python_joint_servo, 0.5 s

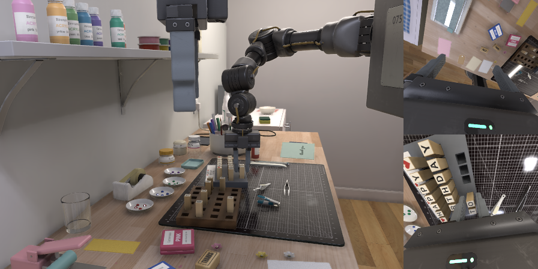R joints 93 51 -121 115 -63 -10 64, 429 -354 765, 0 0 -100, -100 5 0, 24. L joints 131 28 -128 90 -75 35 144, 559 298 1071, 0 0 -100, 0 -100 0, 110. Torso joints 677. Base. Camera 537 675 1106, 2 -98 -22, -100 -2 -2
right.servo_j([1.616, 0.886, -2.106, 2.005, -1.096, -0.178, 1.114])
right.gripper.move(0.024)
left.servo_j([2.286, 0.496, -2.229, 1.570, -1.305, 0.616, 2.519])
left.gripper.move(0.110)
torso.move(0.677)
base.move(0.000, 0.000, 0.000)

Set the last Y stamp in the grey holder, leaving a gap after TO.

right.servo_j([1.695, 0.892, -2.112, 2.054, -1.135, -0.132, 1.158])
left.servo_j([2.287, 0.497, -2.229, 1.571, -1.305, 0.616, 2.519])
